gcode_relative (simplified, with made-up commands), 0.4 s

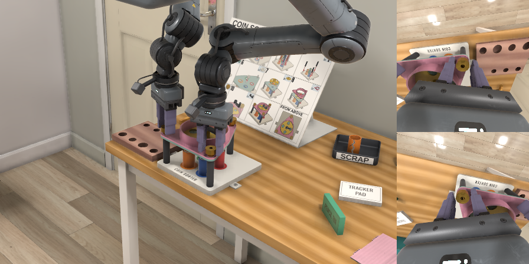R 136 -82 112, 0 0 -100, -37 93 0, 37. L 139 88 112, 0 0 -100, 31 95 0, 37. Base. Camera -777 -927 770, 64 63 -44, 70 -71 2

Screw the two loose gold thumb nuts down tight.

T1 G91 G1 X-0.1 Y0.1 Z7.6 A0.0 B0.0 C4.7 S40.1
T2 G91 G1 X0.1 Y0.1 Z7.5 A0.0 B0.0 C4.3 S40.3
